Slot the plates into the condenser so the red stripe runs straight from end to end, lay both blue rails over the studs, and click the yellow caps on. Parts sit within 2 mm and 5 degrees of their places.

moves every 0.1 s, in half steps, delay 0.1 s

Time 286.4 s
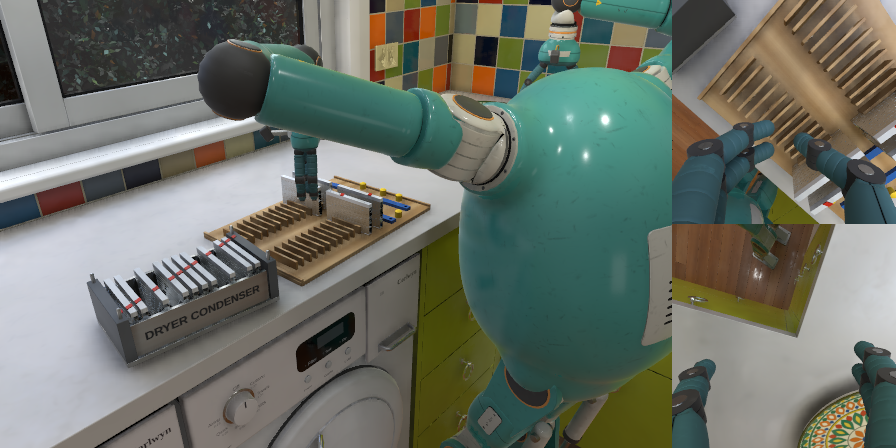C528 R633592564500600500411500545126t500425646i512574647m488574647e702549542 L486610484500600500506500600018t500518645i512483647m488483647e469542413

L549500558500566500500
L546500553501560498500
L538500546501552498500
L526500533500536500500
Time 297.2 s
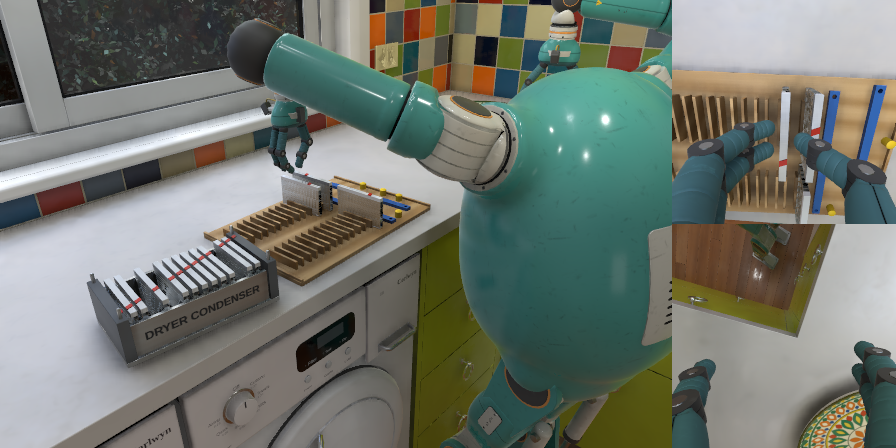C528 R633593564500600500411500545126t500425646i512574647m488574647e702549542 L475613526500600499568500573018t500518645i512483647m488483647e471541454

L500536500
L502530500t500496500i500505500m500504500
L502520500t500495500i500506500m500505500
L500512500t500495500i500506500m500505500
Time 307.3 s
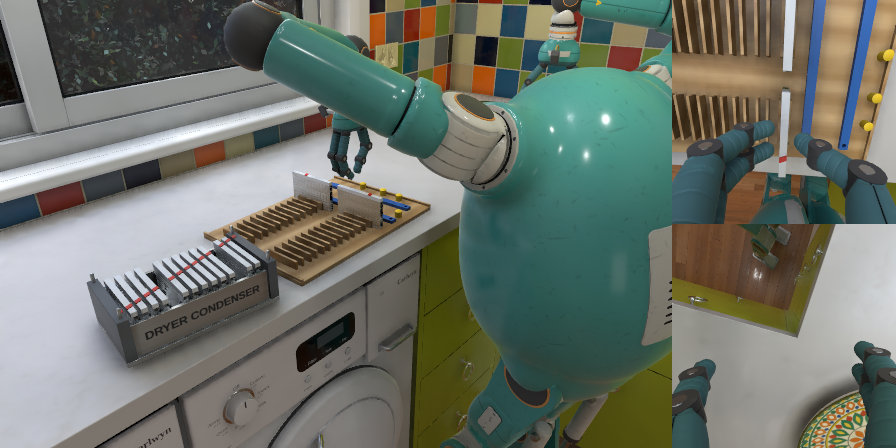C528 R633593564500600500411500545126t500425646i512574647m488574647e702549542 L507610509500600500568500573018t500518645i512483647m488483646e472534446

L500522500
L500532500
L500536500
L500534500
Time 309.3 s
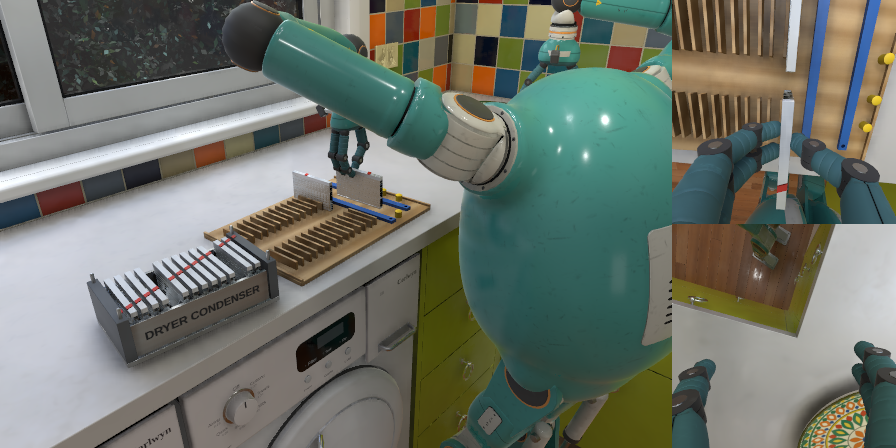C528 R633593564500600500411500545126t500425646i512574647m488574647e702549542 L506607508500600500565500576005t500513645i512491646m488490646e471535445

L464442453500446500500e500484432
L458468444500434500500
L454486439498428500500
L452496437498426500500
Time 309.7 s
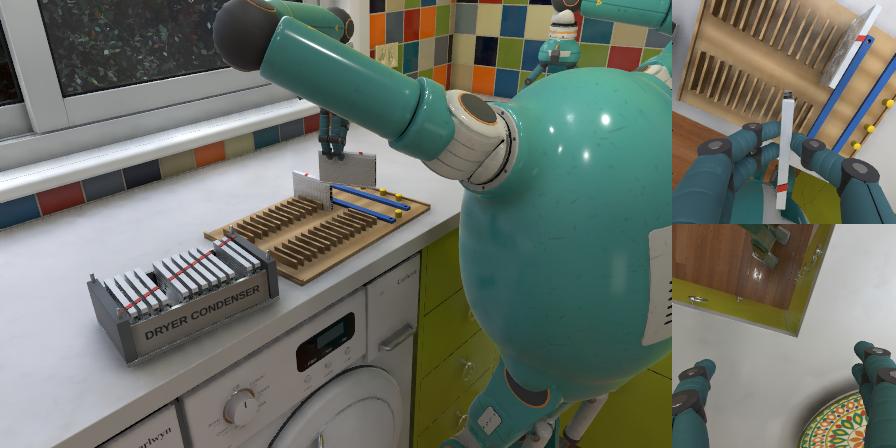C528 R633593564500600500411500545126t500425646i512574647m488574647e702549542 L499596497500600501527499596005t500513645i512491646m488490646e471532430

L452500437500426500500
L454500437500426500500
L454500437498426500500
L454500437498426500500
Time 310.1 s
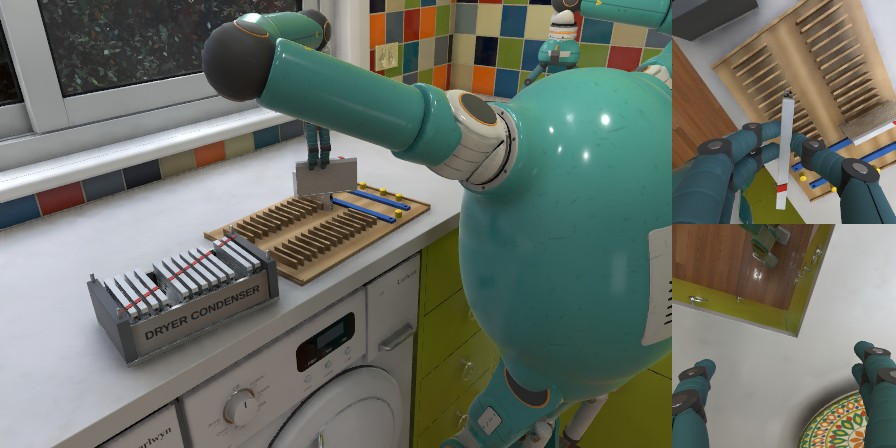C528 R633593564500600500411500545126t500425646i512574647m488574647e702549542 L488596483500600501472500596005t500513645i512491646m488490646e471538413

L452500437500426500500
L452498437500426502500
L452498437499426502500
L453500439498426500500
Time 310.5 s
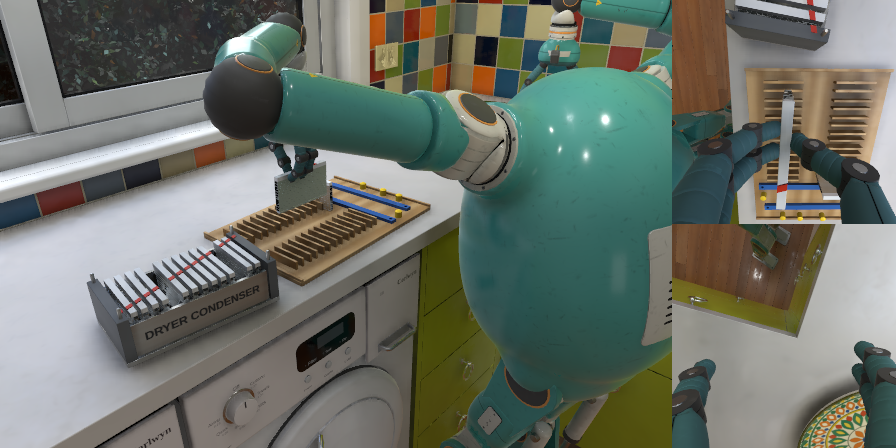C528 R633593564500600500411500545126t500425646i512574647m488574647e702549542 L478596469500600501425499566005t500513645i512491646m488490646e473546397

L454500437500424500500e520540446
L454500437500426500500
L454500439500426500500
L452500437498426500500
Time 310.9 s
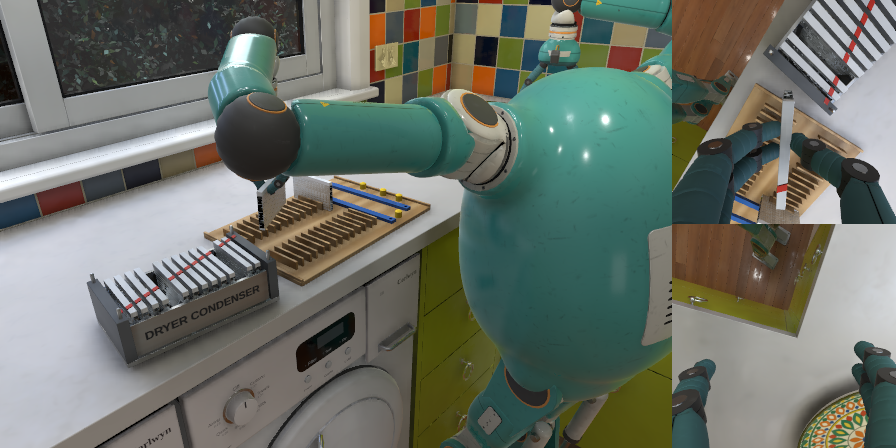C528 R633592564500600500411500545126t500425646i512574647m488574647e702549542 L468596456500600500401500516005t500513645i512491646m488490646e478554385

L452498437500426500500
L454500437500426500500e530508464
L458500444499434502500e529496468
L464500453499444502500e523490478
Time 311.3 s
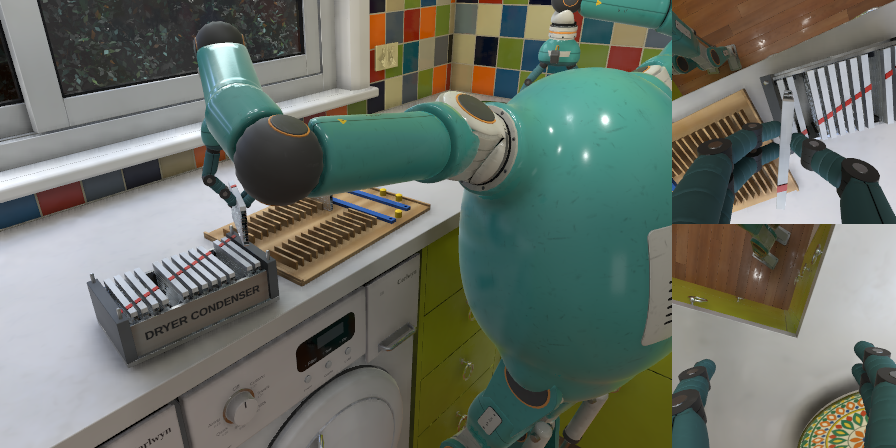C528 R633593564500600500411500545126t500425646i512574647m488574647e702549542 L458596442501600500408501461005t500513645i512491646m488490646e484558377

L476498469500460500500e517490484
L485500481500476500500e510492491
L492500492
hold
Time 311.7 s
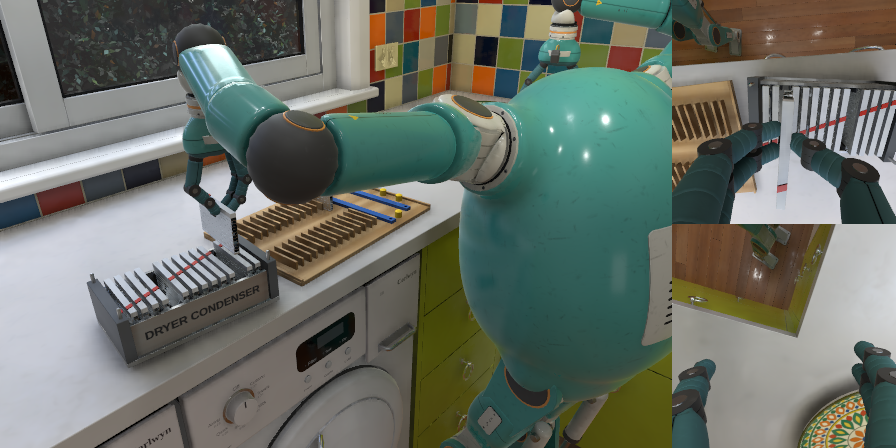C528 R633593564500600500411500545126t500425646i512574647m488574647e702549542 L453596436500600500421500438005t500513645i512491646m488490646e488556373

hold
L502500500500500500500
L502504500
L503522497507498502500
L505540495513496503500
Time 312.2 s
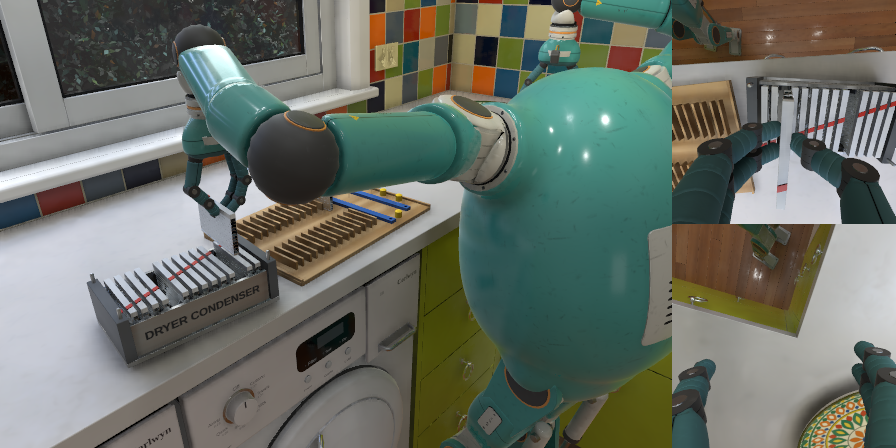C528 R633593564500600500411500545126t500425646i512574647m488574647e702549542 L453596436500600500421500438005t500513645i512491646m488490646e488556373

L504542493513498503500
L503536495507500502500
L502528500502500501500
L502518500
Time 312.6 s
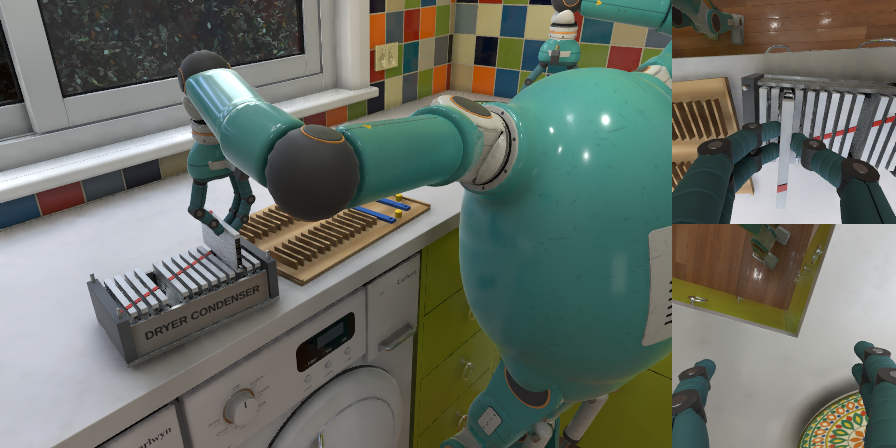C528 R633592564500600500411500545126t500425646i512574647m488574647e702549542 L454605435498600508422503437005t500513645i512491646m488490646e493558368

L501512498
L503510495
L501508498498500499500
L499510502495500495500
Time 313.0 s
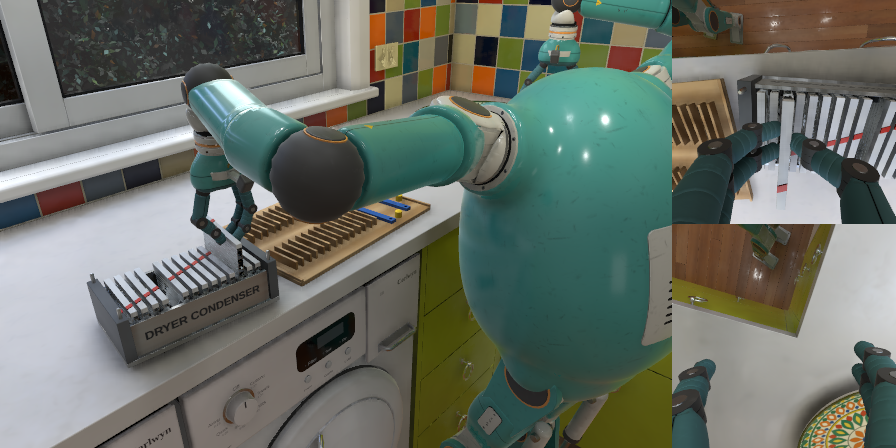C528 R633593564500600500411500545126t500425646i512574647m488574647e702549542 L454608434497600508422503437005t500513645i512491646m488490646e494558367

L496514507492500494500
L494514508490500494500e476496520
L495508505
L499502502498500499500
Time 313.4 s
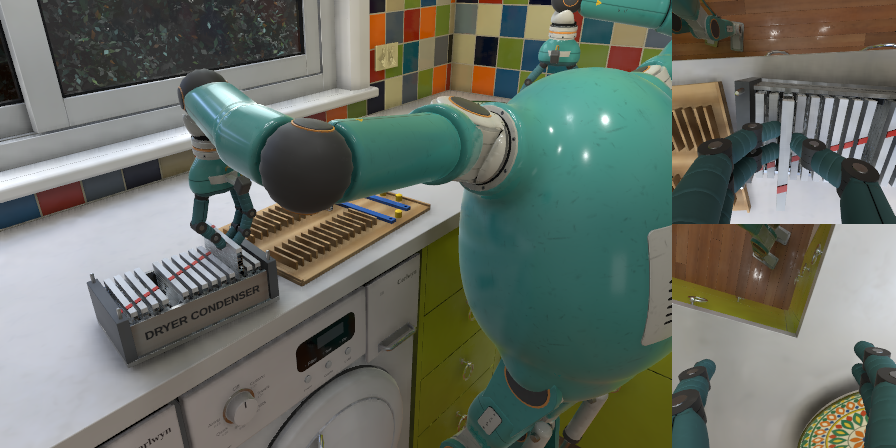C528 R633593564500600500411500545126t500425646i512574647m488574647e702549542 L454611435501600503422503437005t500513645i512491646m488490646e490557370

Li500509497m500510496
hold
L500500500
L500508500
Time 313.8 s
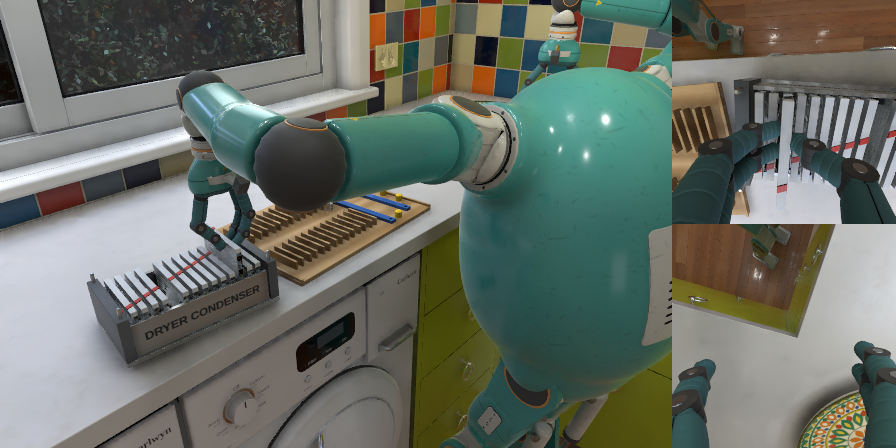C528 R633593564500600500411500545126t500425646i512574647m488574647e702549542 L453611435502600501422503437005t500513645i512491647m488490646e490557371

L500518500
L500524500
L499524502500500498500t500491496i500507498m500507497
L500518500t500497499i500502499m500503499
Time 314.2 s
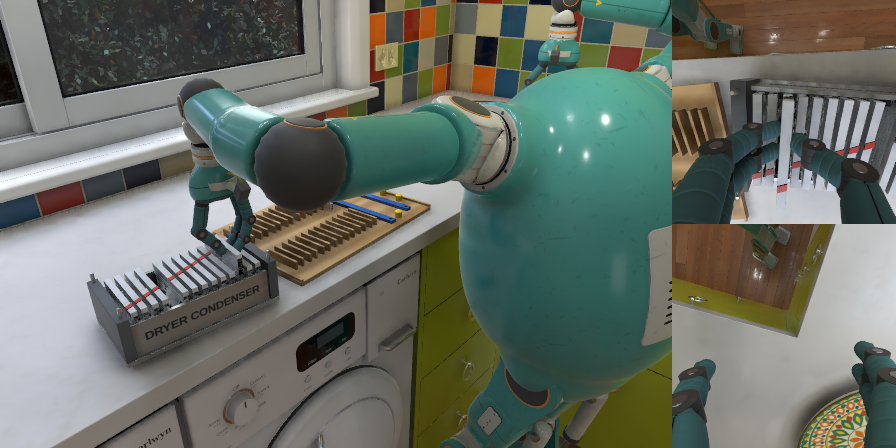C528 R633593564500600500411500545126t500425646i512574647m488574647e702549542 L453614435502600502422503437005t500513645i512491647m488490646e490557371

L500510500t500501500i500499500m500499500
L500504500t500502500i500498500m500498500
Lt500503500i500497500m500497500
hold
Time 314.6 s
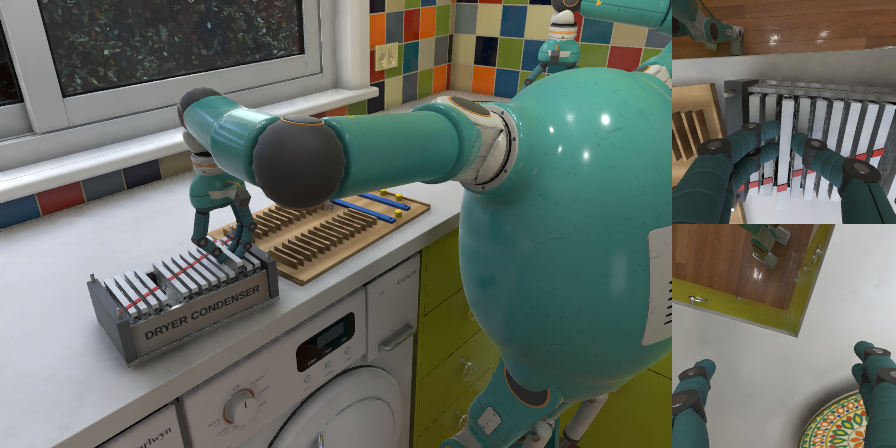C528 R633593564500600500411500545126t500425646i512574647m488574647e702549542 L453617436503600501422503437008t500514645i512489647m488489647e489556371

Lt500502500
hold
L500492500
L500482500t500502500i500499500m500499500
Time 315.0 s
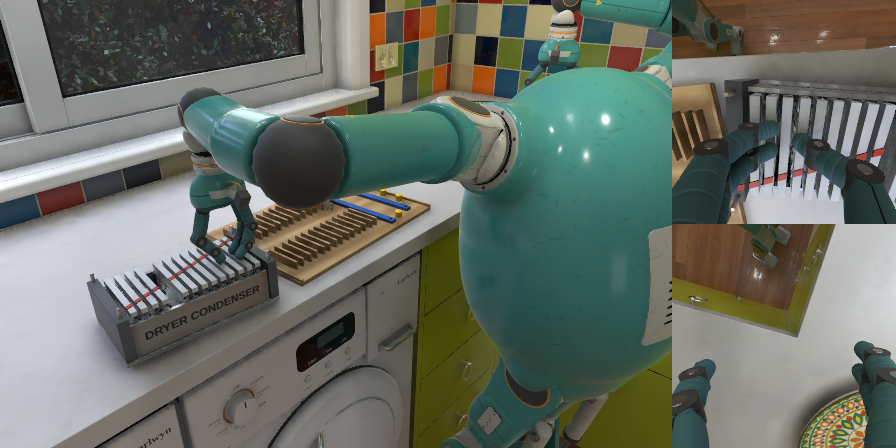C528 R633593564500600500411500545126t500425646i512574647m488574647e702549542 L453617436503600501422503437012t500517645i512487647m488487647e489556371

L501472506499498504500t500501500i500496500m500497500
L506466515498498507500m500497500
L516472541m500497500
L527488572498498500500e461488542
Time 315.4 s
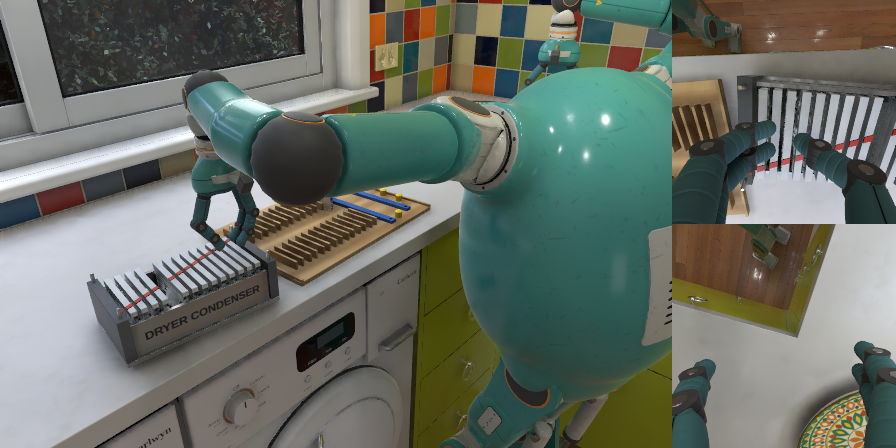C528 R633592564500600500411500545126t500425646i512574647m488574647e702549542 L454611438500600500423500436016t500518645i512484647m488484647e489556372

L536498592500496500500e452484559
L538500600500496500500
L541500603500496500500
L542500605502496500500
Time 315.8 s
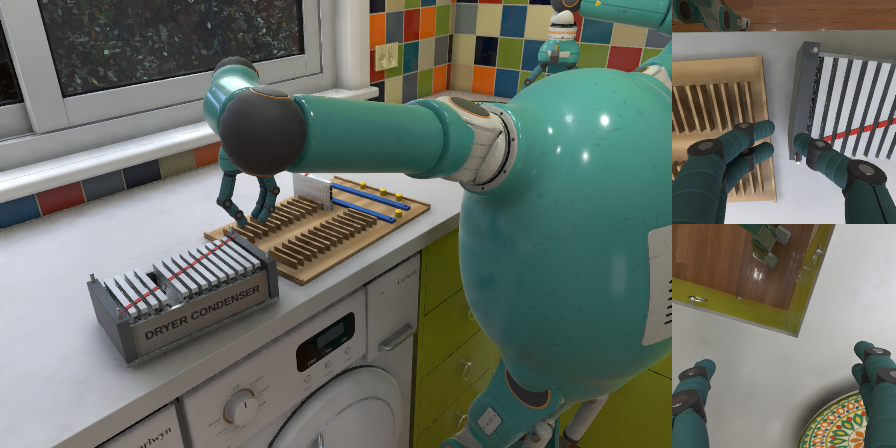C528 R633593564500600500411500545126t500425646i512574647m488574647e702550542 L462610458500600499425499434017t500518645i512483647m488483647e479552384

L541500603502496500500
L539500604502494500500
L539500604e473474601
L541500603500496500500e481472608
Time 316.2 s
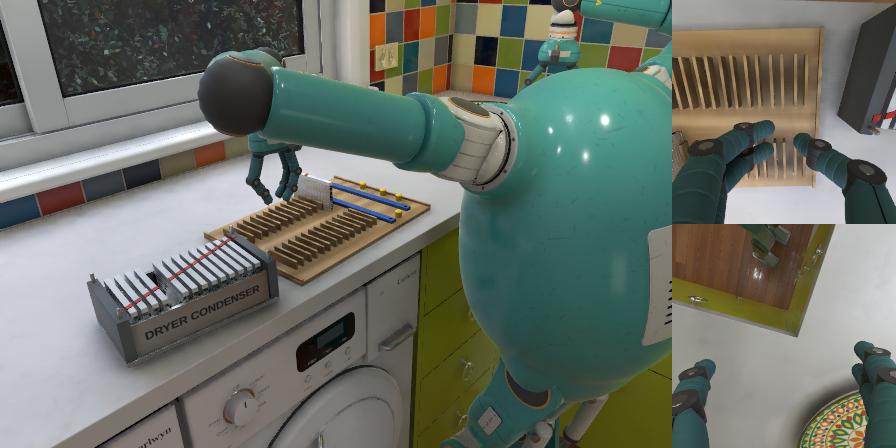C528 R633593564500600500411500545126t500425646i512574647m488574647e702549542 L470610481500600500427500431017t500518645i512483647m488483647e470546404

L541498601500496500500e489476608
L541502601500496500500e496482610
L539500604502496500500
L539500604502496500500
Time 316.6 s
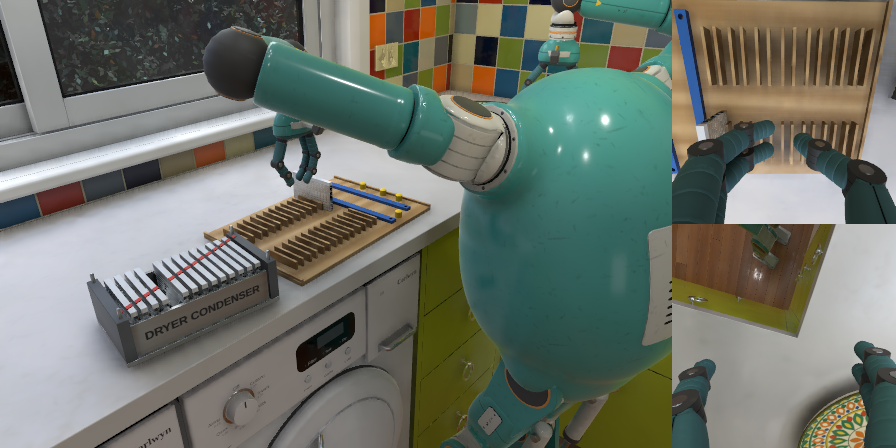C528 R633593564500600500411500545126t500425646i512574647m488574647e702550542 L479610503500600499429499430017t500518645i512483647m488483647e467541428

L537500596502496500500
L532500583502496501500
L525500562
L516500539500498500500
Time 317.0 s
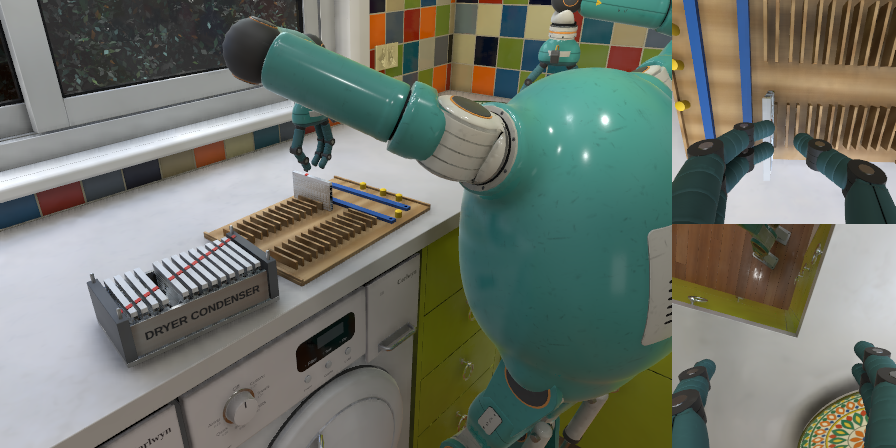C528 R633593564500600500411500545126t500425646i512574647m488574647e702549542 L487610523500600500431500427017t500518645i512483647m488483647e470540450

L507500519
L501500506
L500500500
hold
hold
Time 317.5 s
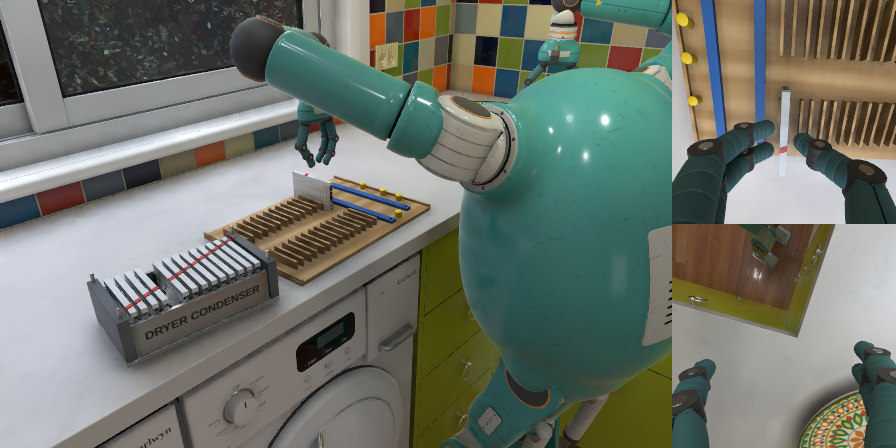C528 R633593564500600500411500545126t500425646i512574647m488574647e702549542 L488610527500600500432500427018t500518645i512483647m488483647e472540456

L500508498
L500518498
L500530498
L501536498
L501536498
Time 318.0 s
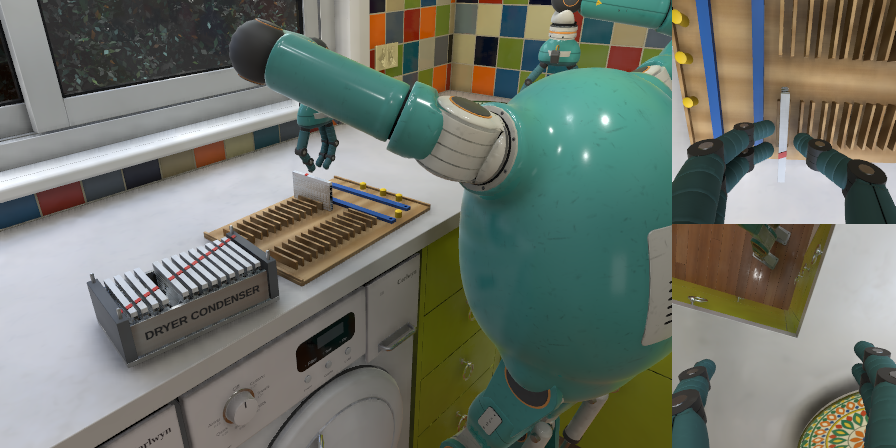C528 R633593564500600500411500545126t500425646i512574647m488574647e702549542 L488613526500600500432500427018t500518645i512483647m488483647e471542456

L500532498i500503500m500502500
L500522500t500496501i500506500m500505500
L500514500i500506500m500505500
Lt500496500i500506499m500505500
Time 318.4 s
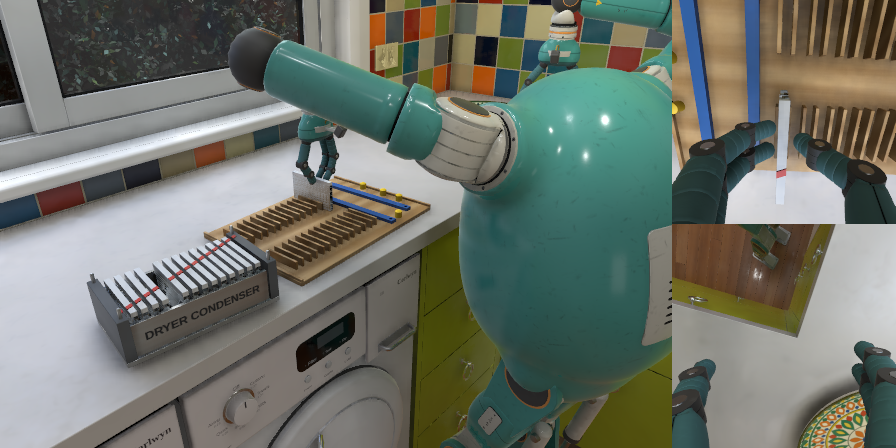C528 R633593564500600500411500545126t500425646i512574647m488574647e702549542 L488620526500600500432500427015t500517645i512485647m488485647e470544457

L500502500t500494500i500507500m500505500
Lt500499500i500501500m500505500
Lt500498499i500502499m500501499
Lt500494497i500506497m500504498
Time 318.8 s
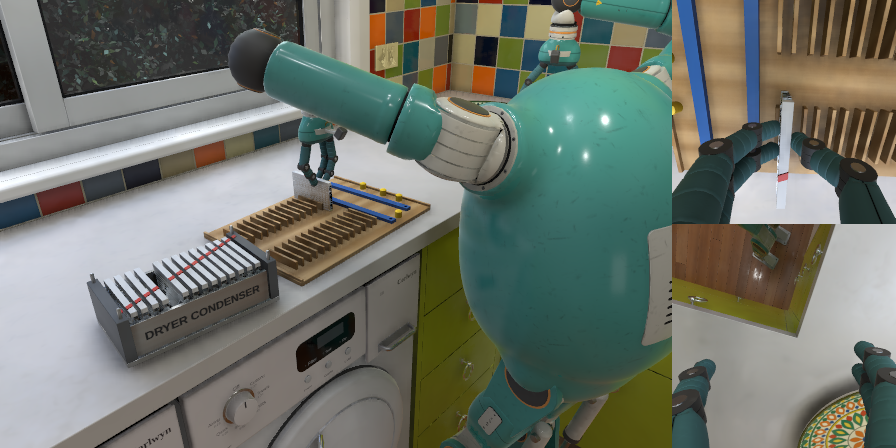C528 R633592564500600500411500545126t500425646i512574647m488574647e702549542 L488621526500600500432500427007t500514646i512490648m488489647e470545457

Lt500488495i500509496m500507497
Lt500486494i500511495m500510496
L500490500
L500476500i500511495
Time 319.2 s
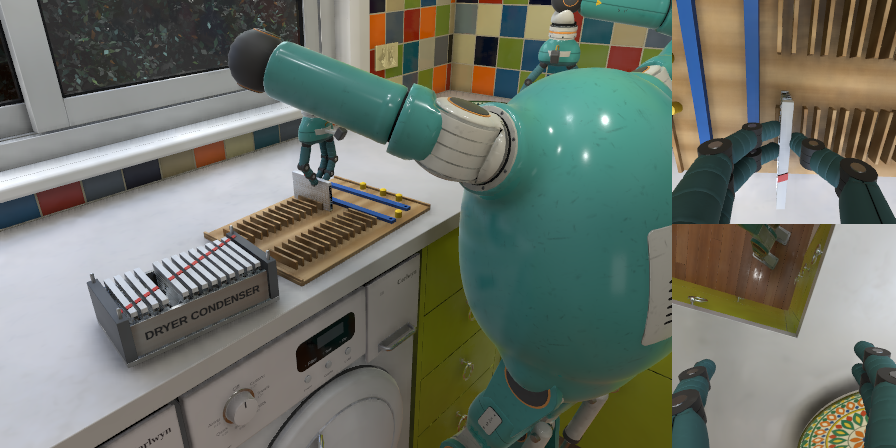C528 R633593564500600500411500545126t500425646i512574647m488574647e702549542 L488621526500600500432500427005t500512645i512490647m488490646e470545457

L500452500
L497432497500502500500e509468486
L491418488500512500500
L484416475500526500500
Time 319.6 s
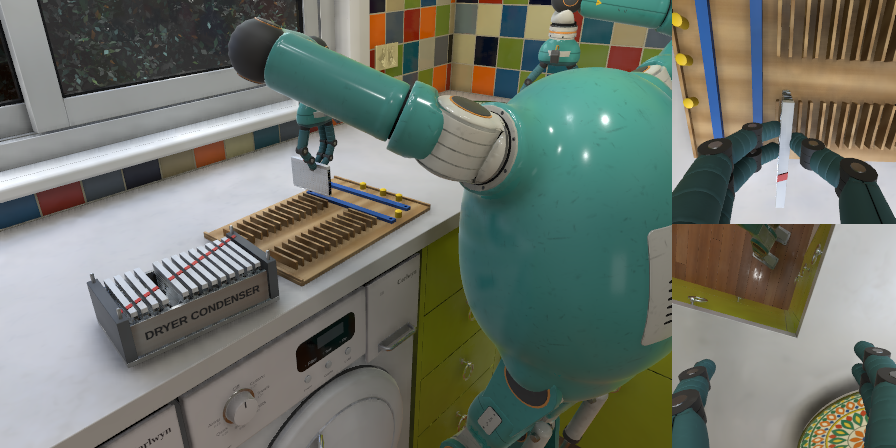C528 R633592564500600500411500545126t500425646i512574647m488574647e702549542 L488609525500600500431500428005t500512645i512491647m488490646e471541455

L473434457500540500500
L464454443500552500500
L457476434498560500500
L455492433498564500500
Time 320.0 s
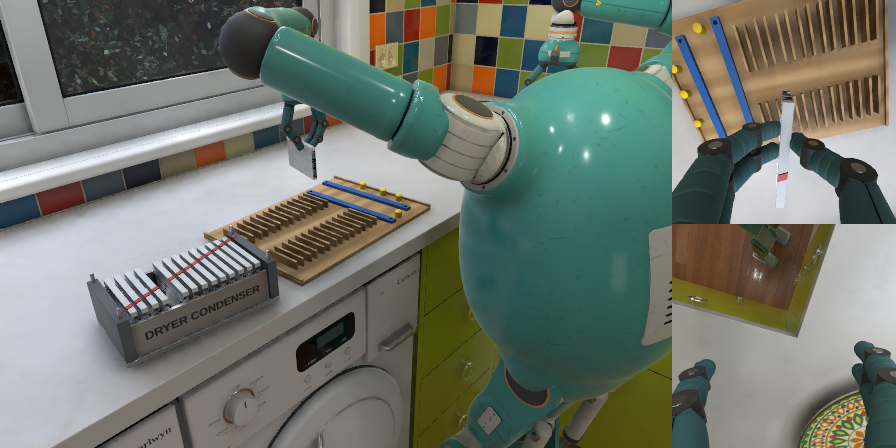C528 R633593564500600500411500545126t500425646i512574647m488574647e702549542 L482596515500600501411500454005t500512645i512491647m488490646e470537444

L455500433500566500500
L457500432500566500500
L457500432498566500500
L457500434498566500500
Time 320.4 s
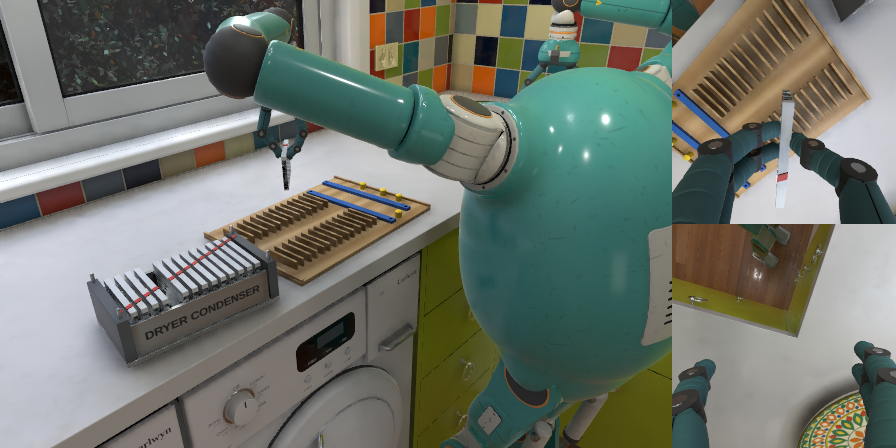C528 R633593564500600500411500545126t500425646i512574647m488574647e702549542 L472596501500600501400500501005t500512645i512491647m488490646e467540428

L457500432500566500500
L455498433500566500500
L455498431498566500500
L457500432498566500500
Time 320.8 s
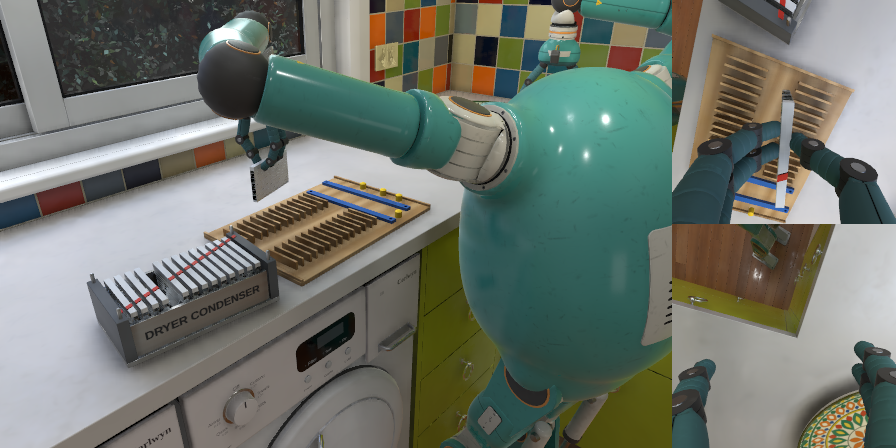C528 R633593564500600500411500545126t500425646i512574647m488574647e702549542 L462596486500600501413500549005t500512645i512491647m488490646e468543414

L457500434500566500500
L457500432500566500500
L457500432498566500500
L457500432498566500500
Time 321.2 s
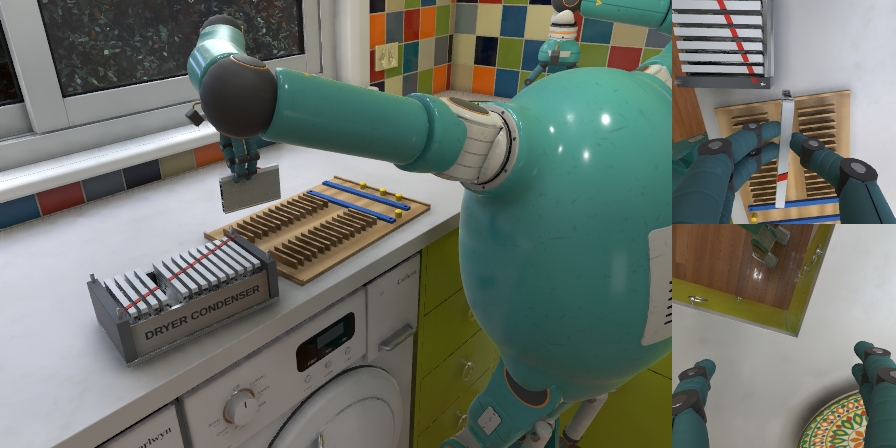C528 R633593564500600500411500545126t500425646i512574647m488574647e702549542 L453596471500600500445500584005t500512645i512491647m488490646e471546401

L455500433498566500500
L457498432500564500500
L457498432500564500500e517518461
L457500432500566500500e515516468
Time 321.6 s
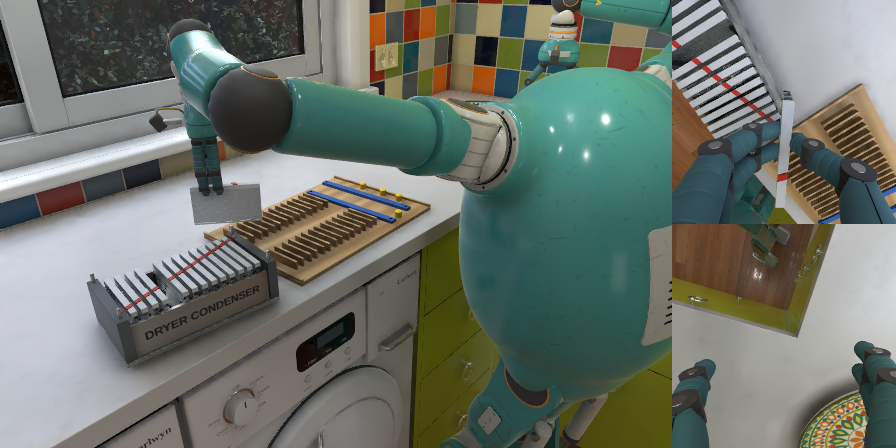C528 R633593564500600500411500545126t500425646i512574647m488574647e702549542 L444596456500600500491500600005t500512645i512491647m488490646e476547391

L456500435498568500500e516512472
L455500431498566500500
L457502432498566500500
L457498432500566500500
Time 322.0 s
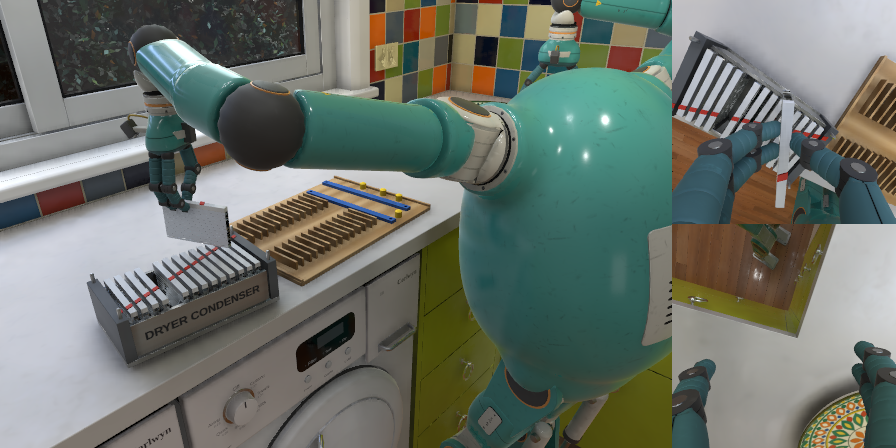C528 R633593564500600500411500545126t500425646i512574647m488574647e702550542 L434596441500600500539500592005t500512645i512491647m488490646e479550385

L460498438500560500500
L465500447498552500500
L474500461498540500500
L486500475498526500500
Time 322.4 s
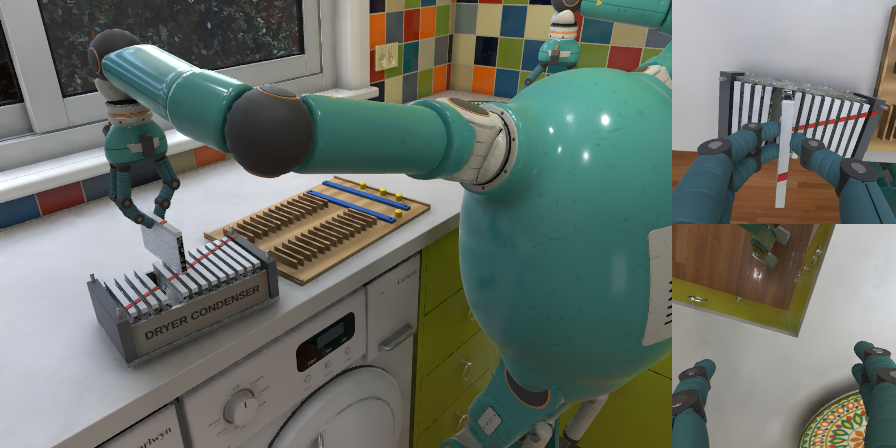C528 R633592564500600500411500545126t500425646i512574647m488574647e702549542 L426596428500600500573500568005t500512645i512491647m488490646e481551381

L493500487500512500500
L497498497500504500500
hold
hold
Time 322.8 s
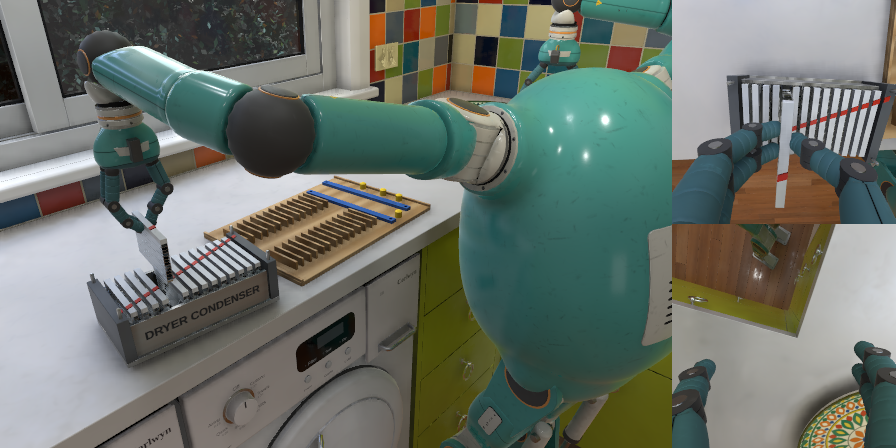C528 R633593564500600500411500545126t500425646i512574647m488574647e702549542 L425596426500600500579500562005t500512645i512491647m488490646e482551381

hold
hold
L497522505494498493500
L494542508489496488500
L494546508489496490500
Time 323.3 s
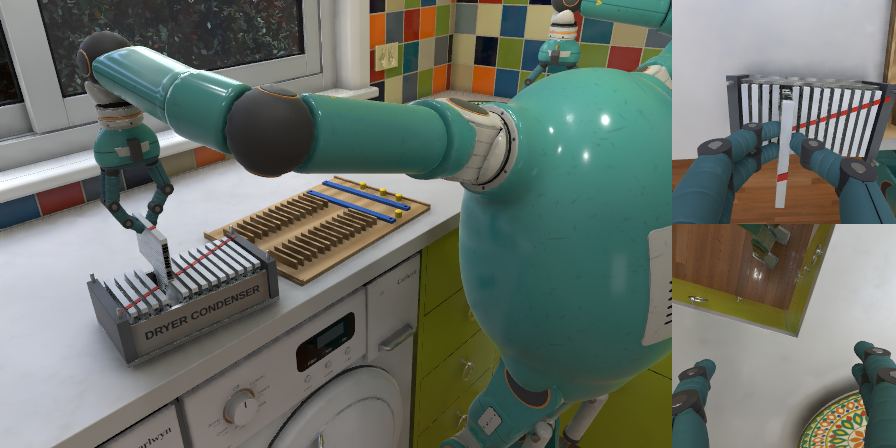C528 R633592564500600500411500545126t500425646i512574647m488574647e702549542 L425598426502600498578500562005t500512645i512491647m488490646e481551382

L495536503493498496500
L498526500
L500518500
L499512502
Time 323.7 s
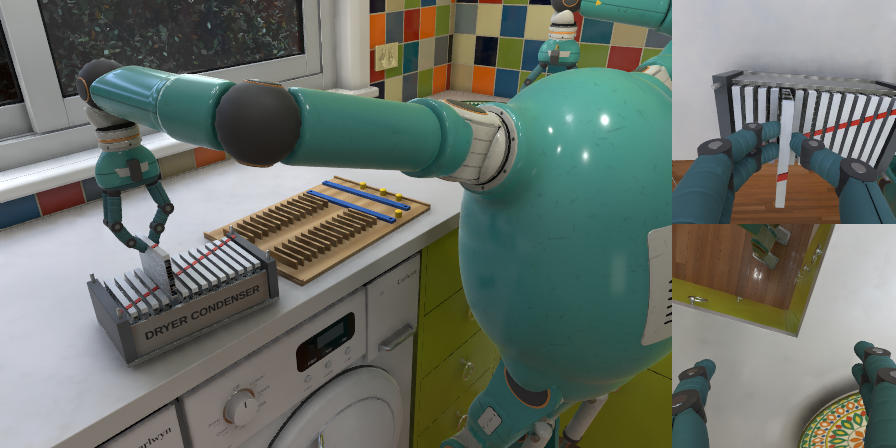C528 R633593564500600500411500545126t500425646i512574647m488574647e702549542 L424606427507599492577500564005t500512645i512491647m488490646e478550386

L497510505
L499510502502500501500
L503510497507500504500
L506512492510500506500e516512472
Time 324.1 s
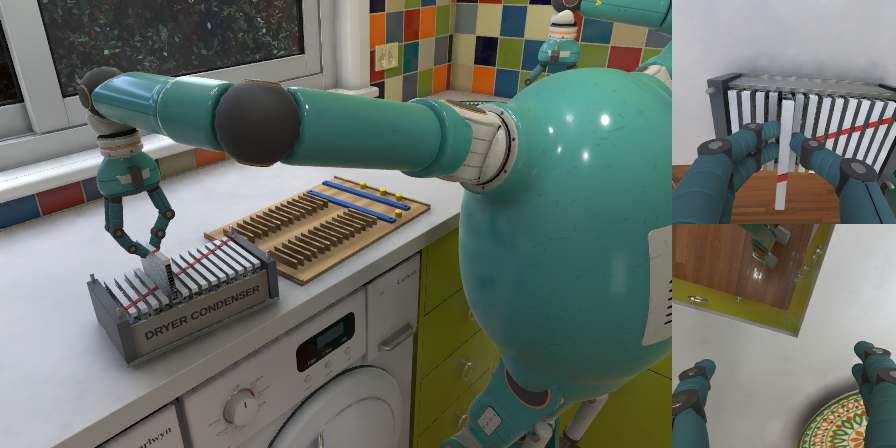C528 R633593564500600500411500545126t500425646i512574647m488574647e702549542 L423608428506600493577500564005t500512645i512491647m488490646e478550386

L506512490510500506500
L503508495505500505500
Li500510496m500510495
hold
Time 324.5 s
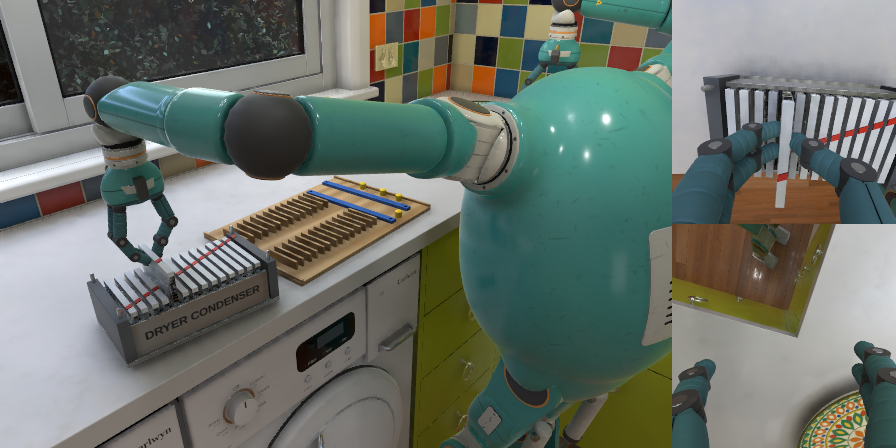C528 R633593564500600500411500545126t500425646i512574647m488574647e702549542 L424611426502600499577499564005t500512645i512491647m488490646e481552381

hold
L500508500
L500520500
L500524500
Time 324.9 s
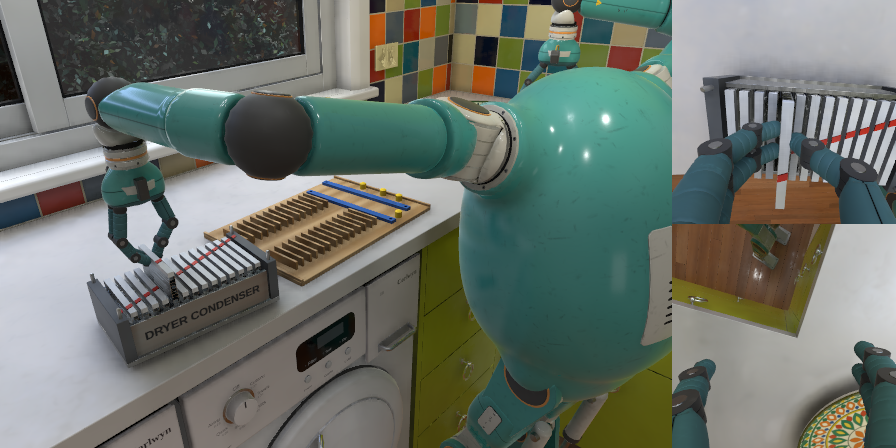C528 R633593564500600500411500545126t500425646i512574647m488574647e702549542 L424612426502600499577499564005t500512645i512490647m488490646e481552381

L502524500502500500500t500490496i500508497m500508497
L502518500t500497499i500503499m500503499
L500510498t500501500i500499500m500499500
L500504500t500502500i500498500m500498500
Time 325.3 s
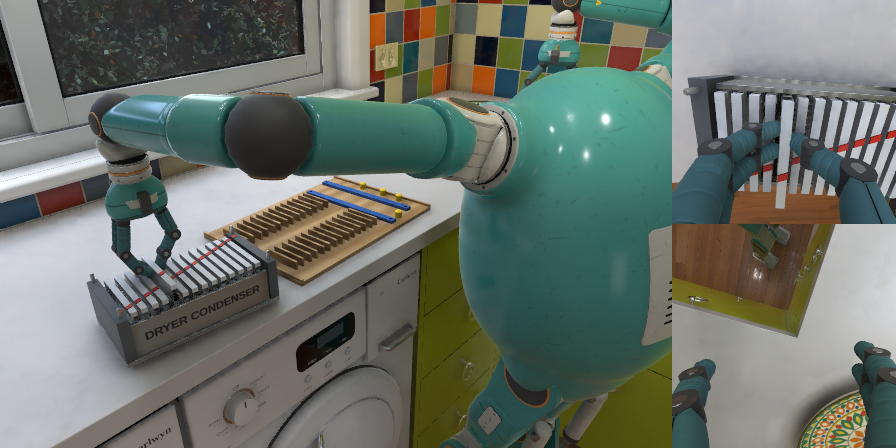C528 R633593564500600500411500545126t500425646i512574647m488574647e702549542 L424617426502600500577499564006t500513646i512490647m488490646e481552381

Lt500503500i500497500m500497500
Li500497500m500497500
Lt500502500i500497500
L500498500i500497500
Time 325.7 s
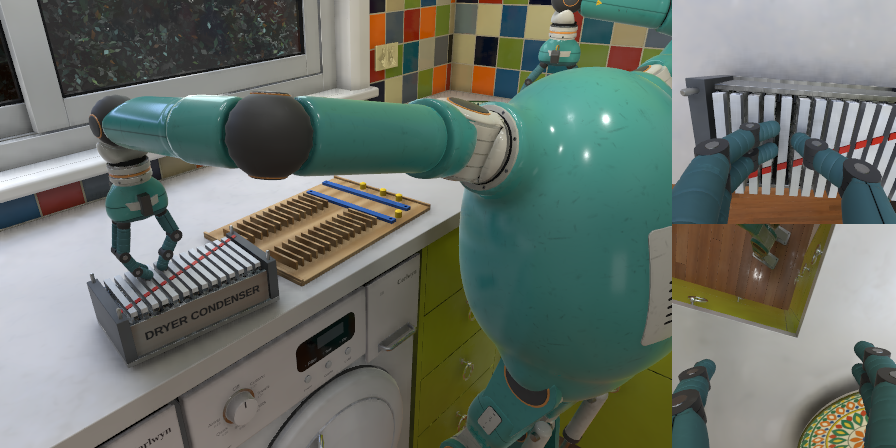C528 R633593564500600500411500545126t500425646i512574647m488574647e702549542 L425617426502600500577499564011t500516646i512488647m488487647e481552381

L500488500
L500476500i500498500
L500468500500500502500m500499500
L500468500501500504500
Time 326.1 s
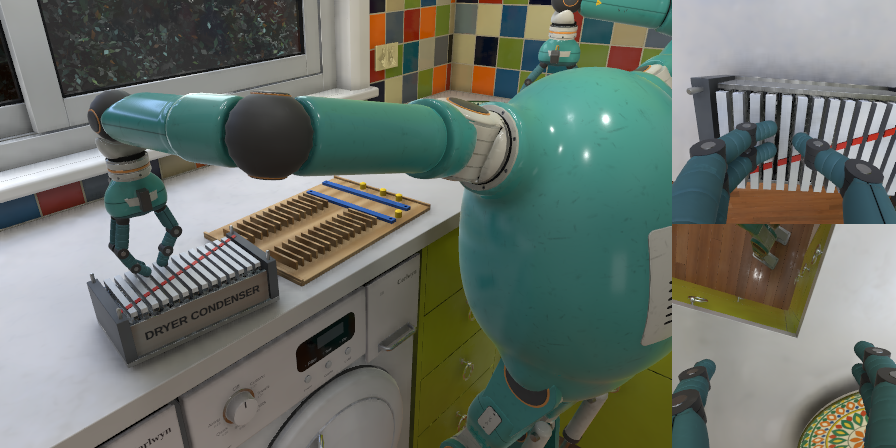C528 R633593564500600500411500545126t500425646i512574647m488574647e702549542 L424614426502600500577499564014t500517646i512485647m488486647e481552381

L500480500
hold
hold
hold
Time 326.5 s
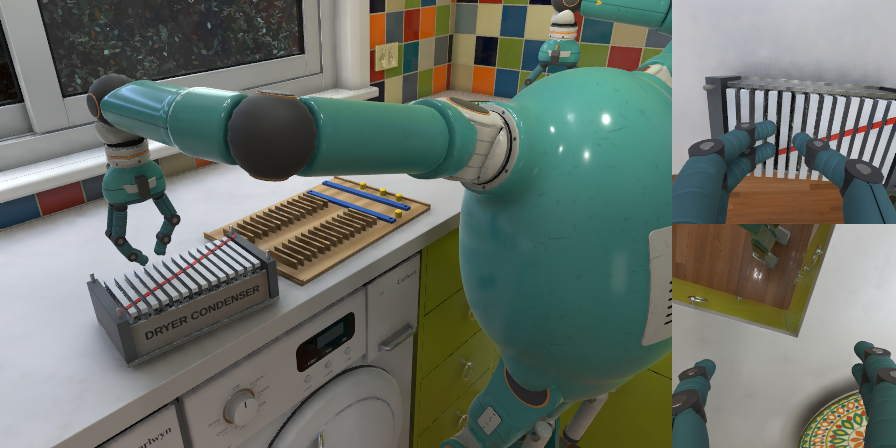C528 R633593564500600500411500545126t500425646i512574647m488574647e702549542 L425610426500600500577500564015t500517646i512484647m488485647e482552380

Lt500503501i500497501m500497501
Lt500517504i500483504m500483504
Lt500533505i500465504m500465504
Lt500548500i500451500m500451500
Lt500542496i500461497m500461497
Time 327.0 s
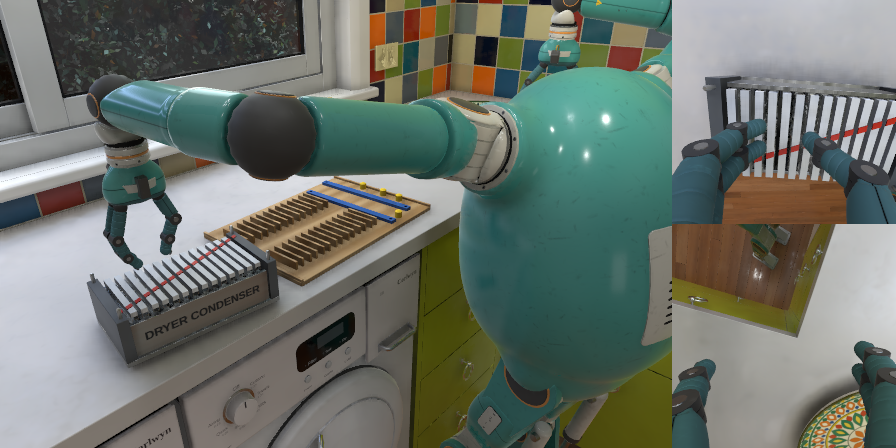C528 R633593564500600500411500545126t500425646i512574647m488574647e702549542 L424610426500600500577500564046t500532650i512469651m488469651e482552380

Lt500526495i500473495m500473495
Lt500512496
Lt500505498
Li500498499
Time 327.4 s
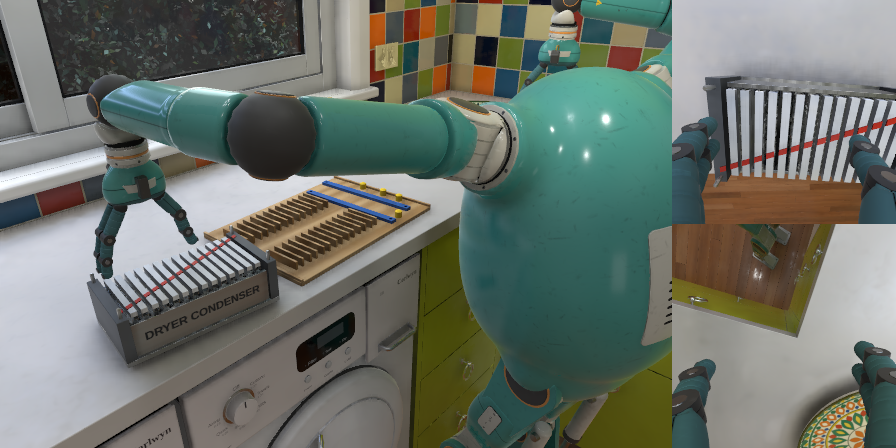C528 R633593564500600500411500545126t500425646i512574647m488574647e702549542 L424610426500600500577500564126t500573646i512428647m488428647e482552380

Lt500497500i500503500m500502500
L506500509t500487500i500512500m500511500
L517500521m500511500
L537500543500498500500t500490499i500510499m500510499
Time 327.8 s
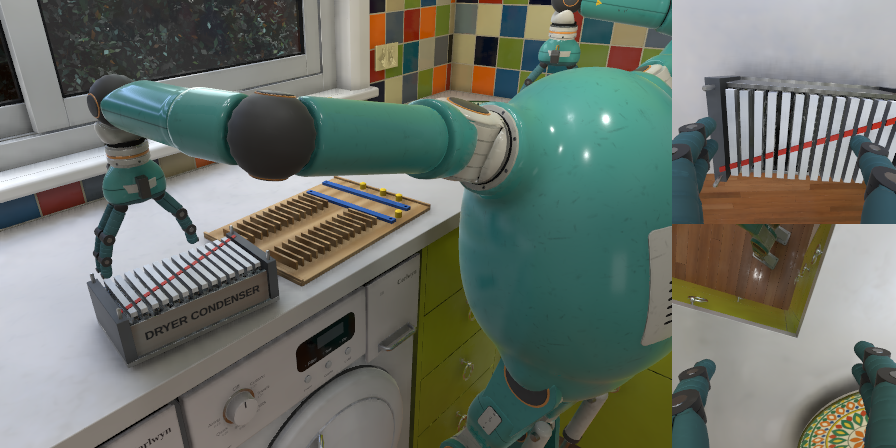C528 R633593564500600500411500545126t500425646i512574647m488574647e702549542 L425610427500600500577500564122t500570646i512431647m488431647e482552380

L552500562t500493499i500510499m500510499e495504505
L563500575500498500500t500494500i500511500m500511500
L567500581500496500500t500495500i500512500m500512500
L569500582t500494500i500512498m500512499
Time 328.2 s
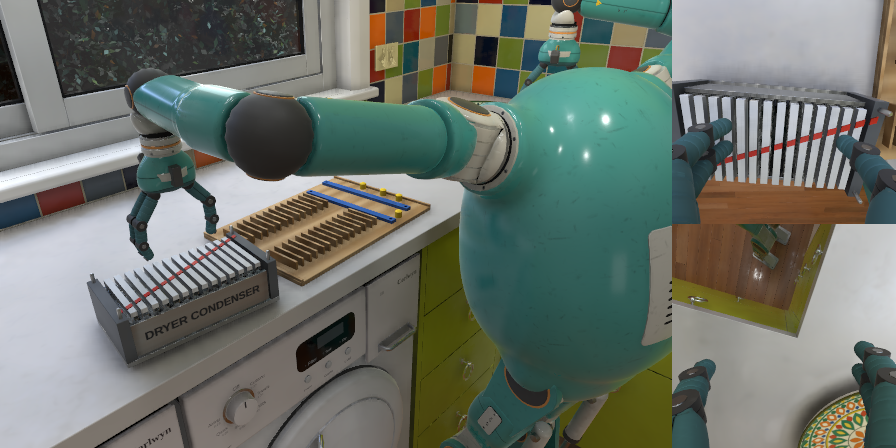C528 R633593564500600500411500545126t500425646i512574647m488574647e702549542 L435610439500600500576500565096t500558645i512445647m488445647e481552381

L569500582500498500500t500493500i500512494m500512495
L569500580502496500500t500492500i500513488m500512489
L567500581t500491499i500512486m500513485
L569500582t500491495i500511490m500511489
